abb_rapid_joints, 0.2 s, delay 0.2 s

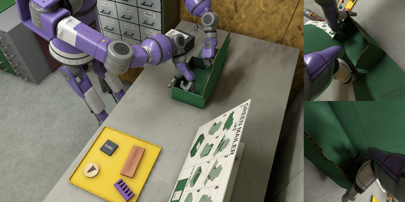R joints 85 2 -99 73 38 -93 66, 499 3 48, -13 -50 -86, 99 1 -15, 67, tips 15 -12 123, 15 96 126, 6 44 74, -9 40 66. L joints 87 49 -98 74 117 -37 -85, 549 231 40, 31 9 -95, -12 99 5, 0, tips 6 -39 123, 17 -47 123, 7 -45 63, -10 -43 56. Torso joints 506. Base. Camera 799 -704 914, -35 53 -77, 87 50 -5
T_ROB_R: MoveAbsJ [84.9,2.0,-98.7,73.1,37.6,-92.7,65.5], vmax, fine, tool0;
T_ROB_R: g_MoveTo 67.2;
T_ROB_R: Set_thumb [14.9,-12.4,122.5];
T_ROB_R: Set_index [14.9,95.6,126.1];
T_ROB_R: Set_middle [6.1,43.9,74.1];
T_ROB_R: Set_ring [-9.4,39.8,66.2];
T_ROB_L: MoveAbsJ [87.1,49.2,-98.4,73.7,117.4,-36.9,-85.1], vmax, fine, tool0;
T_ROB_L: g_MoveTo 0.0;
T_ROB_L: Set_thumb [5.6,-39.2,122.8];
T_ROB_L: Set_index [17.4,-47.5,123.1];
T_ROB_L: Set_middle [6.6,-44.6,63.1];
T_ROB_L: Set_ring [-9.9,-42.9,55.8];
Set_torso [505.9];
Set_base [0.0,0.0,0.0];

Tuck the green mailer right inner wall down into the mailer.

T_ROB_R: MoveAbsJ [83.9,2.6,-99.0,71.8,37.6,-91.7,65.3], vmax, fine, tool0;
T_ROB_R: g_MoveTo 67.4;
T_ROB_R: Set_thumb [14.8,-12.3,122.5];
T_ROB_R: Set_index [14.3,97.2,125.4];
T_ROB_R: Set_middle [6.3,43.7,73.8];
T_ROB_R: Set_ring [-10.4,40.4,66.2];
T_ROB_L: MoveAbsJ [86.0,47.9,-98.3,71.7,118.0,-37.7,-86.6], vmax, fine, tool0;
T_ROB_L: g_MoveTo 0.2;
T_ROB_L: Set_thumb [20.0,-76.3,103.3];
T_ROB_L: Set_index [23.6,-20.1,105.4];
T_ROB_L: Set_middle [6.5,-44.6,63.0];
T_ROB_L: Set_ring [-9.9,-43.0,55.8];
Set_torso [504.0];
